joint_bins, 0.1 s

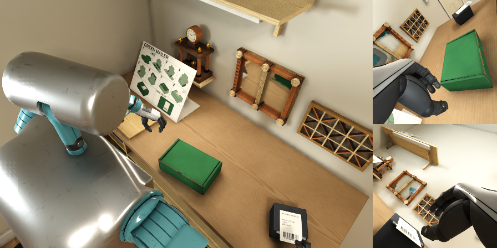R joints 8 80 -72 70 58 78 19, 348 -501 138, 76 36 -54, 49 24 84, 34, tips 15 22 125, 21 71 125, 4 71 125. L joints 46 63 -63 118 65 -43 1, 417 196 158, 6 -7 -100, -64 77 -9, 29, tips 15 -24 124, 21 -69 125, 4 -69 125. Torso joints 442. Base. Camera -79 -398 1000, 53 44 -73, 64 -77 0

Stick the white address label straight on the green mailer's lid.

129 118 128 115 124 130 131 89 128 128 128 128 128 128 128 128 128 128 128 128 128 128 128 128 77 128 128 128 128 128 128 128 128 128 128 128 128 128
